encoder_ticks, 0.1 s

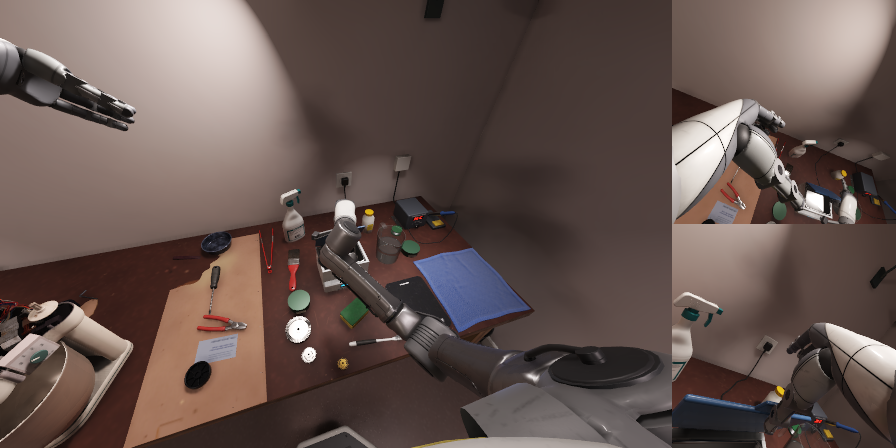R joints 23 12 -24 92 -38 -62 60, 743 -220 277, 54 -20 -82, 77 -29 57, 73, tips 9 -10 133, 16 112 134, 6 47 80, -11 43 71. L joints 65 63 -17 117 78 -91 110, 644 214 704, 17 -76 -62, -86 -43 28, 104, tips 9 10 133, 25 -112 135, 7 -113 135, -11 -113 131. Torso joints 912. Camera 137 -22 817, 71 -21 -67, -28 -96 0
2313,2183,1771,3094,1620,1337,2730,73,9,-10,133,16,112,134,6,47,80,-11,43,71,2791,2766,1852,3381,2937,1016,3305,104,9,10,133,25,-112,135,7,-113,135,-11,-113,131,912

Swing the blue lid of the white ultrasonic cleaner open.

2396,2176,1803,3029,1719,1304,2673,73,9,-10,133,16,112,134,6,47,81,-11,43,71,2791,2767,1853,3381,2937,1016,3304,104,9,10,133,25,-112,135,7,-113,135,-11,-113,131,912
